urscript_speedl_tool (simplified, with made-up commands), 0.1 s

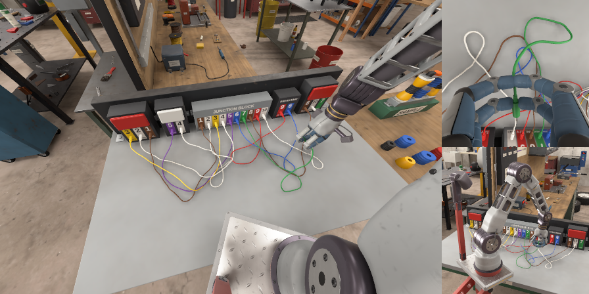R 333 470 341, -13 99 -3, -90 -13 -43, 0, tips 18 -6 130, 18 4 130, -18 10 129, -18 -10 129. Base. Head 16 55. Camera 594, 0 82 57, 100 0 0

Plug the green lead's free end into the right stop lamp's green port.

speedl(in_tool([-0.075, -0.227, -0.004, -0.03, 0.00, 0.18]), a=5)
rq_move(255)
set_thumb([0.000, 0.000, 0.000])
set_index([0.000, 0.000, 0.000])
set_middle([0.000, 0.000, 0.000])
set_ring([0.000, 0.000, 0.000])
set_base([0.000, 0.000, 0.00])
set_head([0.00, 0.00])
